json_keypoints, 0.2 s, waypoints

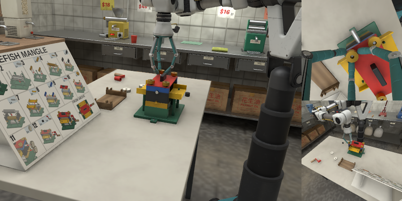R 402 -273 153, -2 1 -100, 12 99 1, 28, tips 0 -20 198, 18 11 199, -18 10 200. Base. Camera 823 756 413, -33 -88 -34, -94 33 6
{"arm": {"points": [404.1, -274.3, 272.5, 399.0, -296.5, 152.3, 404.7, -248.9, 152.8], "thumb": [0.0, -19.9, 198.5], "index": [18.3, 10.8, 199.0], "middle": [-17.6, 9.6, 199.6]}, "base": [0.0, 0.0, 0.000]}

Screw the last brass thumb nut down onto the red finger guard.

{"arm": {"points": [403.0, -273.0, 273.0, 412.6, -295.0, 152.9, 390.7, -250.8, 153.2], "thumb": [0.0, -20.9, 198.5], "index": [18.7, 11.0, 198.9], "middle": [-18.5, 10.9, 199.5]}, "base": [-0.1, 0.1, 0.000]}
